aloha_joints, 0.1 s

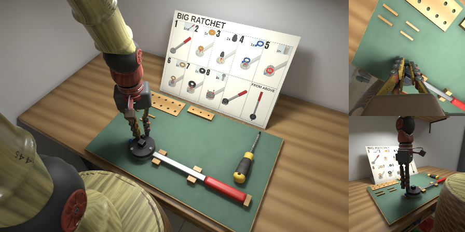R joints -16 -4 41 122 0 21 -18, 359 94 67, -1 0 -100, 56 -83 0, 14. Torso joints 258. Camera 18 -244 654, 56 35 -75, 47 -88 -6
[-0.274, -0.067, 0.714, 2.127, 0.003, 0.371, -0.318, 0.11, 0.258]

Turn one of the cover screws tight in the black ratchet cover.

[-0.281, -0.069, 0.716, 2.129, -0.005, 0.369, -0.535, 0.11, 0.258]
